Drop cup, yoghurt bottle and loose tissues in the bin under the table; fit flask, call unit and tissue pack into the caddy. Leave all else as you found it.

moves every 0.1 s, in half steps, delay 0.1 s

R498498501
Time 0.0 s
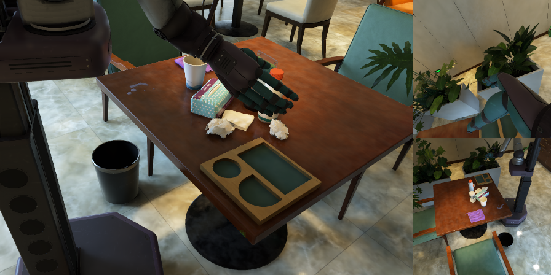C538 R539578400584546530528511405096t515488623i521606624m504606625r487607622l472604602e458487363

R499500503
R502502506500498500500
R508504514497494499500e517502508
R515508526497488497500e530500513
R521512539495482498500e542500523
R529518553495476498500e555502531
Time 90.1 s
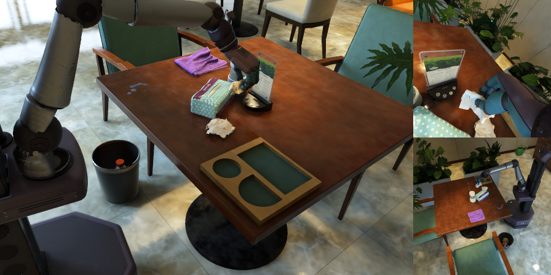C538 R538628488506599514593500464000t518538624i521554624m505550621r488548617l475552607e434561442

hold
hold
hold
hold
hold
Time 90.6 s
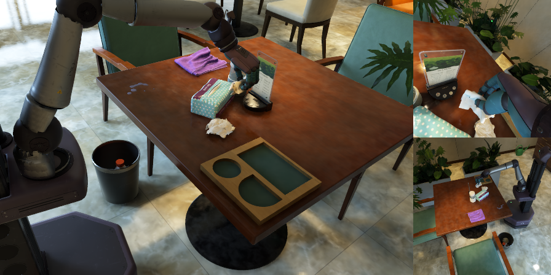C538 R538628488506599514593500464000t518538624i521554624m505550621r488548617l475552607e434561442

hold
hold
hold
hold
hold
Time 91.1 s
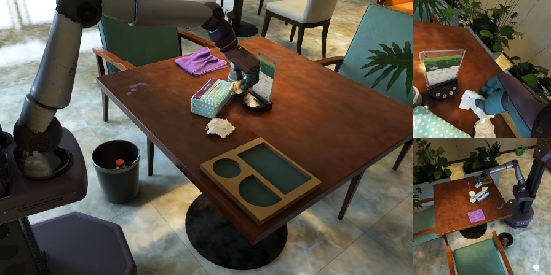C538 R538628488506599514593500464000t518538624i521554624m505550621r488548617l475552607e434561442

hold
hold
hold
hold
hold
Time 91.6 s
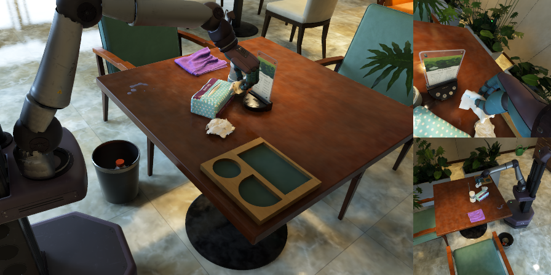C538 R538628488506599514593500464000t518538624i521554624m505550621r488548617l475552607e434561442

hold
hold
hold
hold
hold
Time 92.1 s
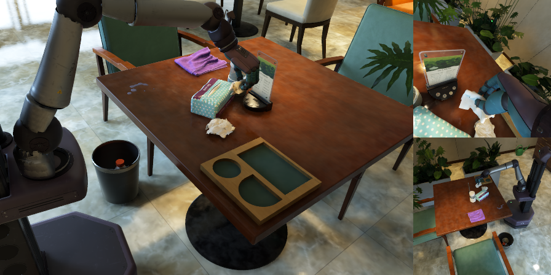C538 R538628488506599514593500464000t518538624i521554624m505550621r488548617l475552607e434561442

hold
hold
hold
hold
hold
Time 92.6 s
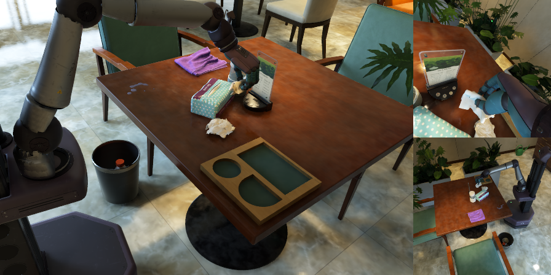C538 R538628488506599514593500464000t518538624i521554624m505550621r488548617l475552607e434561442

hold
hold
hold
hold
R498470510
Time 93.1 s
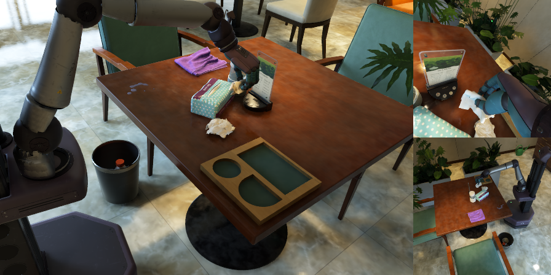C538 R538628488506599514593500464000t518538624i521554624m505550621r488548617l475552607e434561442

R495442524
R481414547500496500500
R462410564500494500500
R436424579500490500500
R413446587499488503500e466490517
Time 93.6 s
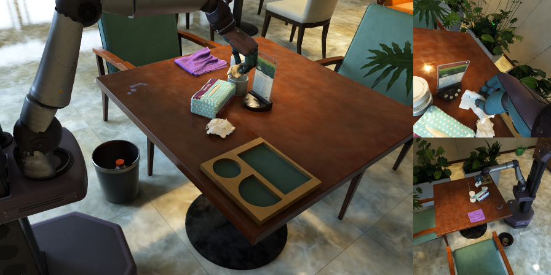C538 R535615496506599514594500465000t518538624i521554624m505550621r488548617l475552607e433561443

R396468594500486504500e461490516
R388482595500486504500
R385490592501486506500
R382494591499486507500
R383498589499486507500
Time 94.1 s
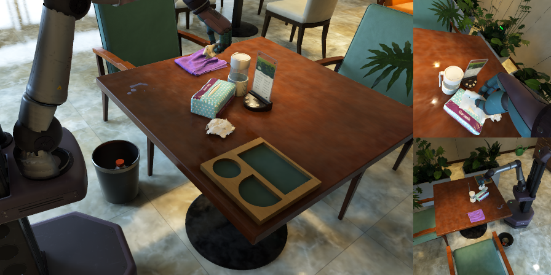C538 R514610515502599515597502474000t518538624i521554624m505550621r488548617l475552607e426559446

R382500591498486505500
R383502589498484505500
R382504589499484507500
R383506589499484507500
R383508587499486507500
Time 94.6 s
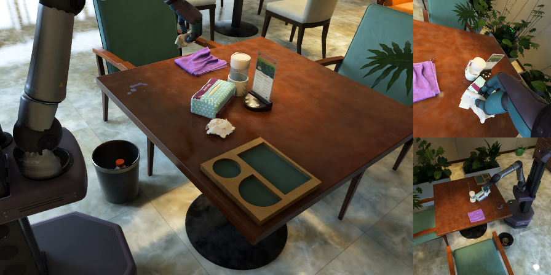C538 R490610534496599513599506484000t518538624i521554624m505550621r488548617l475552607e422558450

R381510588499486507500e488510542
R381512588499486507500
R380516586501486506500
R379520584500486504500
R380524581500486504500
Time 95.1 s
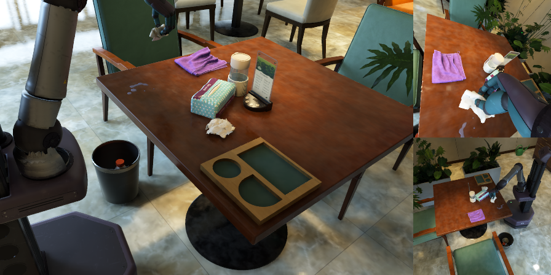C538 R466613552491599511599510494000t518538624i521554624m505550621r488548617l475552607e420560458

R380530581500484504500
R381536579500484504500
R381542577500484504500
R383550572500486504500e473530564
R383558567502486504500
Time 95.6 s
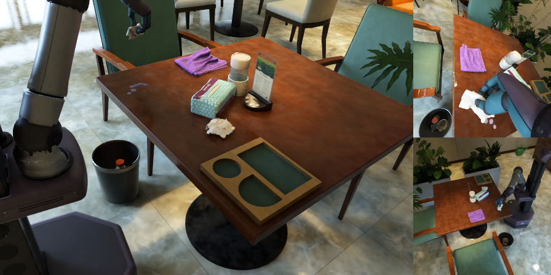C538 R442620569487599509599513505000t518538624i521554624m505550621r488548617l475552607e418565470

R386570559501486502500
R388580554503486501500
R397592544502488499500
R404604534502490499500
R414616522503490497500
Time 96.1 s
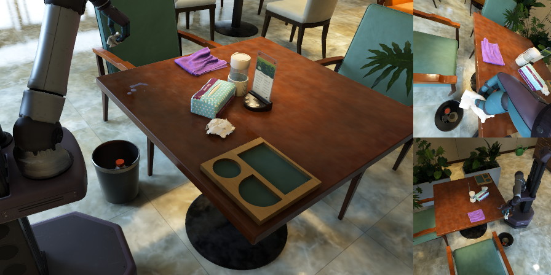C538 R420636581485599508598514514000t518538624i521554624m505550621r488548617l475552607e412571481

R423624509503490497500
R435632500505490496500e471524530
R443634494505492496500
R450640491507490495500
R458640488506490493500
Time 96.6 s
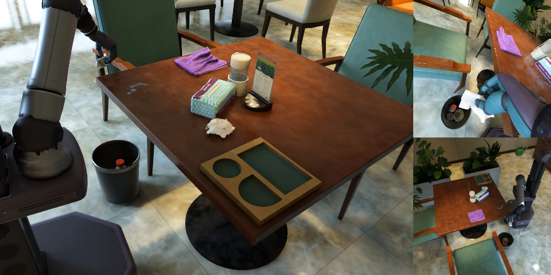C538 R406659583487599509597511520000t518538624i521553624m505550621r488548617l475552607e407577488

R466642486506486493500
R471644484506484493500e470542541
R482644484508482492500
R490646481509480492500
R503646477509478492500
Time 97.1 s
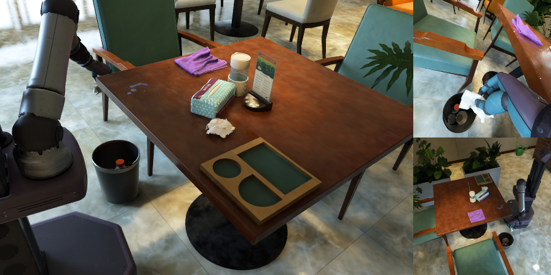C538 R400691581491599512595505530000t518538624i521553624m505550621r488548617l475552607e402584495

R513644475509476492500
R524642475509474492500e461566541
R528642475511474491500
R530642474511474491500
R528642475509476492500
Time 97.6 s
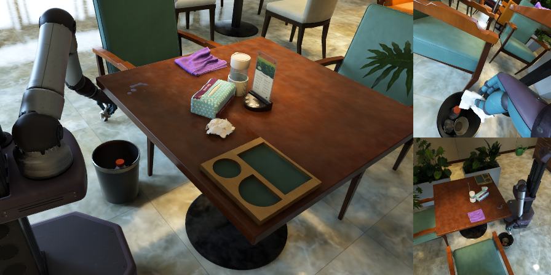C538 R403721577495598518589496546000t519538625i521553624m505550621r488548617l475552607e395596504

R524644479508480492500
R518644486504486494500
R511638491503492497500
R505630496
R501622497e493622520
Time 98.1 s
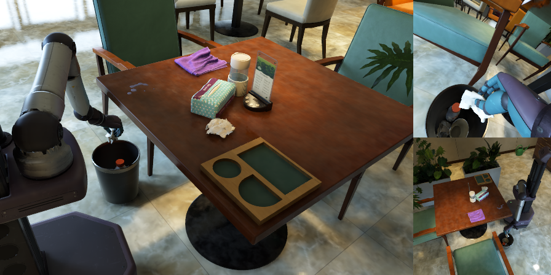C538 R407750573497598521582491556000t519538625i521553624m505550621r488548617l475552607e389618512

R499620498e490622513
R499620498
R502616499
R502604499
R501584497
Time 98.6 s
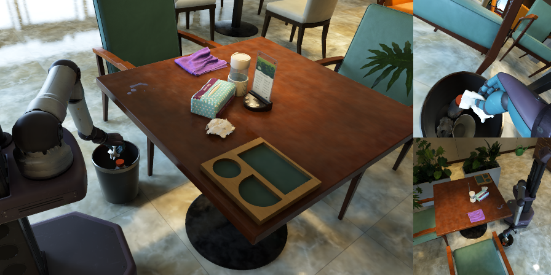C538 R407775573497598521582491556000t519538625i521553624m505550621r488548617l475552607e388642515

R499554498
hold
hold
hold
hold
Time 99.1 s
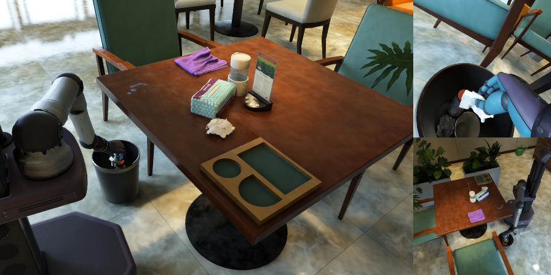C538 R408784573497598521582491556000t519538625i521553624m505550621r488548617l475552607e389654514

hold
hold
R500498500
hold
hold
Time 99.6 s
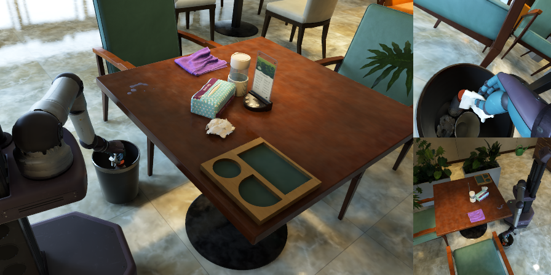C538 R407784573497598521582491556000t519538625i521553624m505550621r488548617l475552607e389654514

R500498500
hold
hold
hold
hold
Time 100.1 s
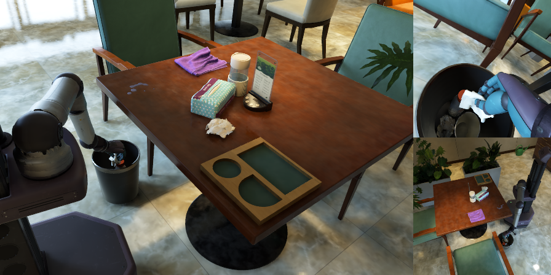C538 R407784574497598521582491556000t519538625i521553624m505550621r488548617l475552607e389654514

hold
hold
hold
hold
hold
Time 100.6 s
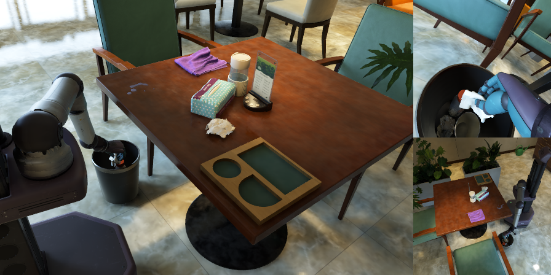C538 R407784574497598521582491556000t519538625i521553624m505550621r488548617l475552607e389654514

Rt499497500i500502499m499506502r500507502l498507502
Rt496451497i499550499m499550503r498546505l497540501
Rt496437493i498567493m499564501r498552506l496546497
Rt498456494i499545495m500540500r500538502l500536492
Rt500488498i500509499m501513499r501518498l502513495
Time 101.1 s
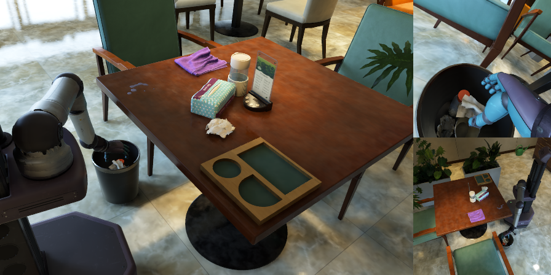C538 R407784574497598521582491556096t515488622i520609622m503604625r486594624l471594607e389654514

Rt500504502r501509498l501505498
Rt500506502i501494502l500503499
Ri500497501
Rm500499500l500502499
hold
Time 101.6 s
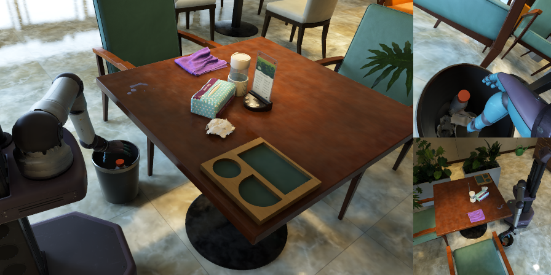C538 R407784574497598521582491556096t515488623i521606624m504607625r487607622l472604603e389654514

hold
hold
hold
hold
hold
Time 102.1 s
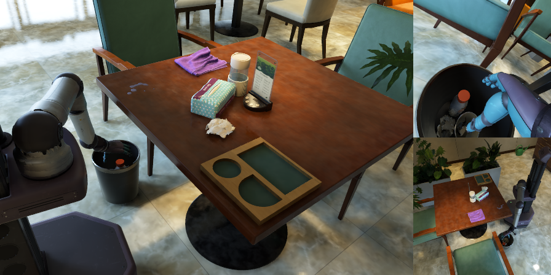C538 R407784574497598521582491556096t515488623i521606624m504606625r487607622l472605602e389654514

hold
hold
hold
hold
hold
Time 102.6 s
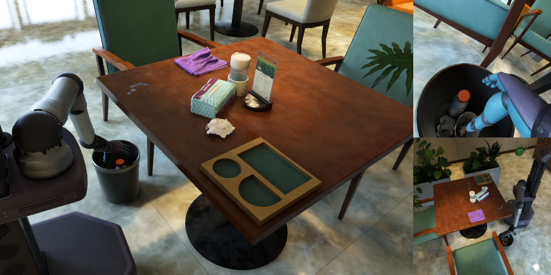C538 R407784574497598521582491556096t515488623i521606624m504606625r487607622l472605602e389654514

hold
hold
hold
hold
hold
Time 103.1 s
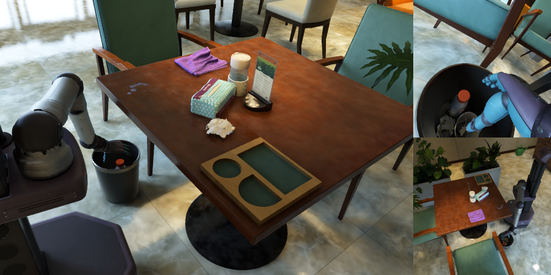C538 R407784574497598521582491556096t515488623i521606624m504606625r487607622l472605602e389654514

hold
hold
hold
hold
R500468500t500502501i500497501m500497500r500497500l500498501
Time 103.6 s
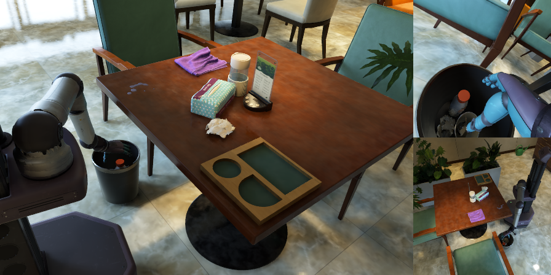C538 R407784574497598521582491556096t515488623i521606624m504606625r487607622l472605602e389654514

R500436500
R494396502502502499500t500502501i500498501
R488376503502504499500
R482362508502506499500e485374495
R478356509502508499500e488370488
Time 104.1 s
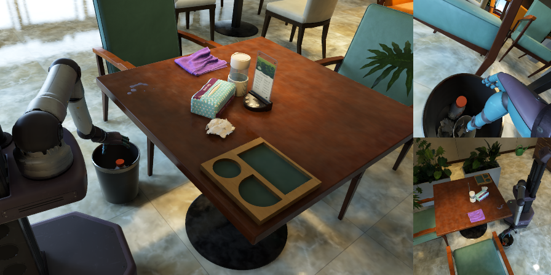C538 R407768574497597522583490555096t515490624i521603625m504603625r487604622l472603603e389641515

R477354512503510501500e485374480
R475354513503510501500e494382476
R473356514504510500500
R473356514504510498500
R472356512504510498500
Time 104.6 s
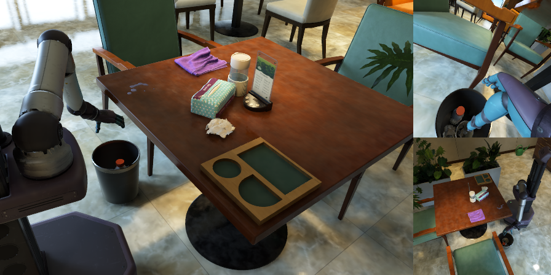C538 R402739577499597525586489549096t515490624i521603625m504603625r487604622l472603603e387615511

R476354510502508499500
R478354509503508501500
R482354508503508501500e513406449
R484354504504508500500
R487352501
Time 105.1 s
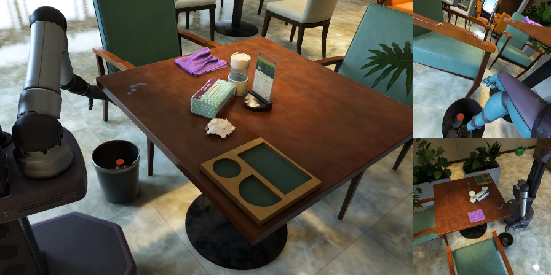C538 R397710580500596527589488543096t515490624i521603625m504603625r487604622l472603603e389595502

R493352499504504500500
R498352496
R501354493503504501500
R506354489504504500500e520432429
R518356477504506500500e519432422
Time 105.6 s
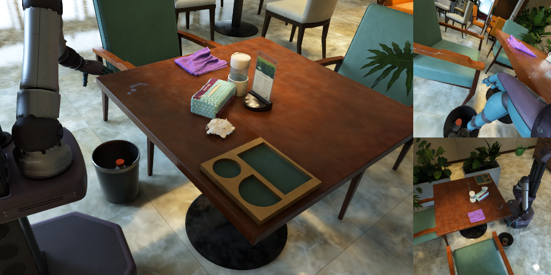C538 R396683580501596529590487541096t515490624i521603625m504603625r487604622l472603603e393578489

R530362463504508500500e519434416
R550374448504514498500
R564388436506518498500
R575404425506522498500
R583416415506526498500
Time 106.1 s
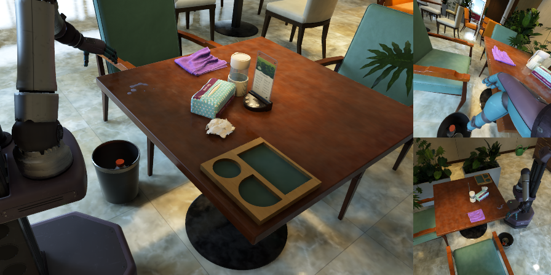C538 R405654571504594533593485532096t515490624i521603625m504603625r487604622l472603603e398564472

R588428410506530498500
R593436406506532498500
R596446403506534498500
R597452402506534498500
R599460401506536498500
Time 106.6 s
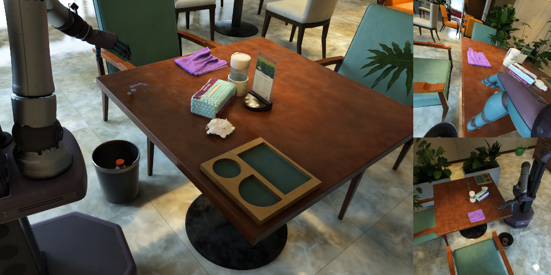C538 R423640553513593535598482511096t515490624i521603625m504603625r487604622l472603603e401556454

R601464401507536497500
R600468399507536495500
R600470399505536496500
R600472399506538498500
R602474398506536498500
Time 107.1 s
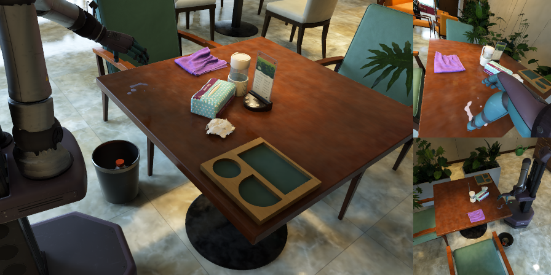C538 R444633533523591535597480486096t515490624i521603625m504603625r487604622l472603603e401553439

R602476398506536498500
R602478398506534498500
R601478396506534498500
R601478396506534498500
R601480396505532496500
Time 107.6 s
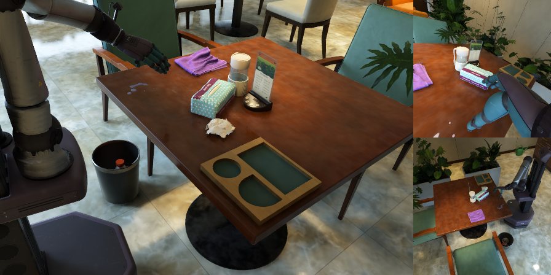C538 R465629512532589532590481462096t515490624i521603625m504603625r487604622l472603603e399552428

R601484396505530496500
R601486396506528498500
R601488394506526498500
R600494392506522498500
R597500391506518498500
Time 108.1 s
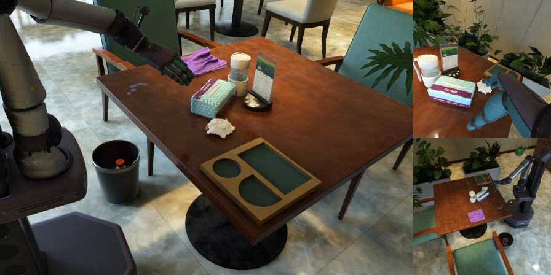C538 R486626492540587528581481444096t515490624i521603625m504603625r487604622l472603603e397552423

R597510391506512498500
R596522394506508498500
R595540406
R589558423504502498500
R572570454
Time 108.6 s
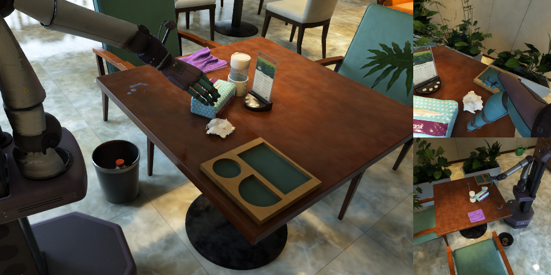C538 R504628473543586528576482438096t515490624i521603625m504603625r487604622l472603603e396552424

R551572483
R528552499
hold
R503510501
hold
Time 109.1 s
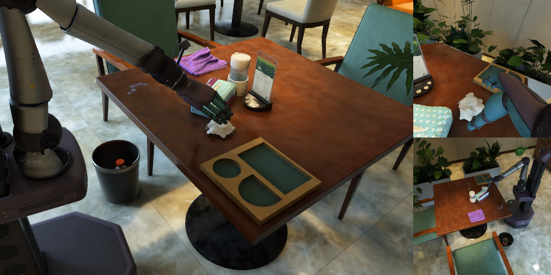C538 R514640467543586528576483438096t515490624i521603625m504603625r487604622l472603603e405553434

hold
hold
R509522505e514506529
R518544512
R525562518
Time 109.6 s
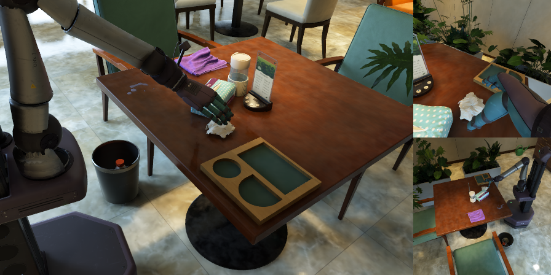C538 R515642468543586528576483437096t515490624i521603625m504603625r487604622l472603603e405553436

R528566519
R524564516
R521556515
R515538509
hold
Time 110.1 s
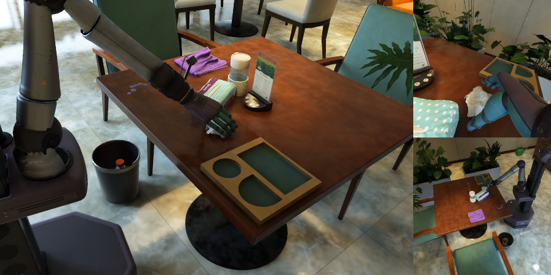C538 R520654471543586528576482438096t515490624i521603625m504603625r487604622l472603603e415556449

hold
hold
hold
hold
hold
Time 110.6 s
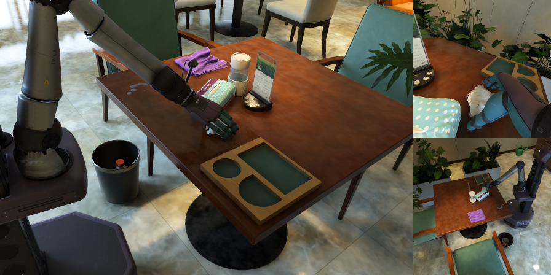C538 R521657472543586528576482438096t515490624i521603625m504603625r487604622l472603603e417557451

Rt502512501i501501499m500485500r500490501l499492504
Rt503523502i501488503m499483500r499483502l497485506
Rt504538502i502483504m498489503r497483502l496485506
Rt503532500i502483503m499488501r497483500l497484504
Rt503529497i501482501m500487500r499483499l498484503
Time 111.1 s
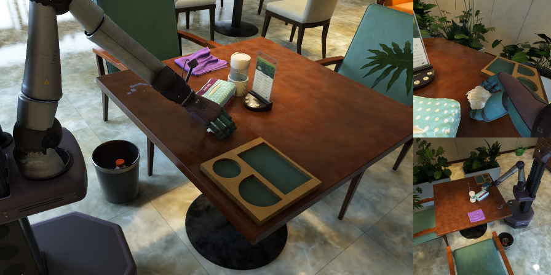C538 R521657472543586528576482438058t519517627i523591628m503590627r485587624l468587610e417557451

Rt502522496i500482500m501485498r501483498l500484502
Ri499483500m501486499r502484497l502485500
Ri499483499m501487499r502485497l504486499
Rt499514497i499483498m501487498r502486497l504489498
Ri499483498m501487498r502487497l503492498
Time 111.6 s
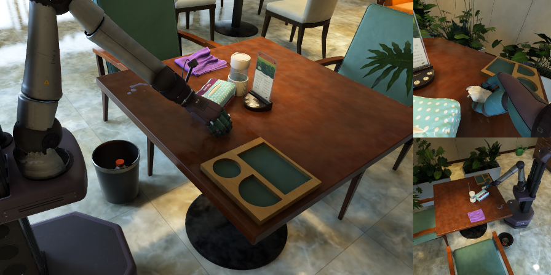C538 R521657472543586528576482438030t523529626i523576629m503573627r486567622l470562611e417557451

Ri499483497m501487497r502488497l502495498
Ri498483497m501487497r502488496l502496498
Ri498483496m500487496r501489496l502496498
Ri499484495m500487495
Ri499486496m501488495
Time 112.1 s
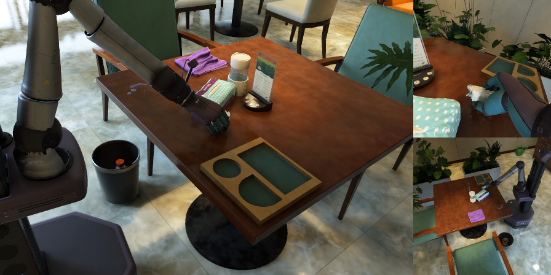C538 R521657472543586528576483438013t523533625i521564628m504558624r488552618l474553608e417557451

Ri499486496m501491496
R498498496i499486496
hold
Ri500490496
hold
